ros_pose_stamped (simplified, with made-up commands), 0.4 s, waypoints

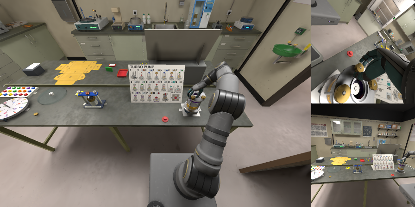R 489 -89 197, -1 5 -100, -13 99 5, 34, tips 14 16 104, 20 62 105, 5 62 105. Base. Head 0 50. Camera 17 158 688, 64 0 -77, 0 -100 0
pose: {position: {x: 0.4895, y: -0.0892, z: 0.1965}, orientation: {x: 0.065, y: -0.998, z: -0.025, w: 0.002}}
gripper: {position: 0.0337}
thumb: {thumb_x: 0.0143, thumb_y: 0.0162, thumb_z: 0.1044}
index: {index_x: 0.0199, index_y: 0.0625, index_z: 0.1050}
middle: {middle_x: 0.0053, middle_y: 0.0625, middle_z: 0.1052}
base: {forward: 0.0000, left: 0.0000, turn_left: 0.000}
head: {pan: 0.001, tilt: 0.872}

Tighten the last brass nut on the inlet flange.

pose: {position: {x: 0.4896, y: -0.0887, z: 0.1964}, orientation: {x: 0.073, y: -0.997, z: -0.025, w: 0.001}}
gripper: {position: 0.0251}
thumb: {thumb_x: 0.0124, thumb_y: 0.0212, thumb_z: 0.1044}
index: {index_x: 0.0199, index_y: 0.0555, index_z: 0.1050}
middle: {middle_x: 0.0053, middle_y: 0.0575, middle_z: 0.1052}
base: {forward: 0.0000, left: -0.0002, turn_left: 0.000}
